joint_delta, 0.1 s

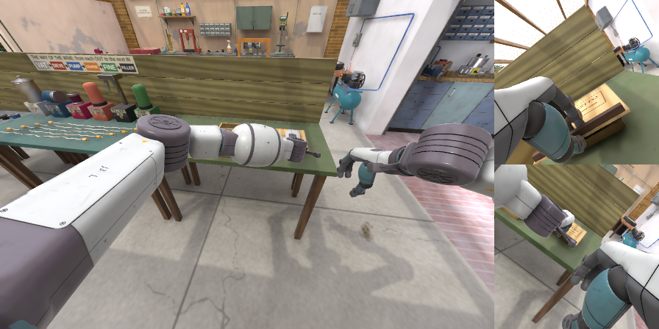R joints 114 73 -85 132 -128 67 -119, 647 -261 178, 10 1 -99, 99 10 10, 54, tips 21 21 153, 34 95 155, 9 96 154. L joints 114 10 -106 72 15 -61 98, 991 -108 70, 52 2 -86, -86 -2 -52, 9, tips 21 -44 153, 34 -73 154, 9 -75 154. Torso joints 394. Base. Camera 235 11 555, 77 11 -63, 14 -99 0

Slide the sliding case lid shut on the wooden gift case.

R500500500500500500500501t500499500i500500500m500500500 L510527505551496471502491t502479493i499509497m499512495 B500500500
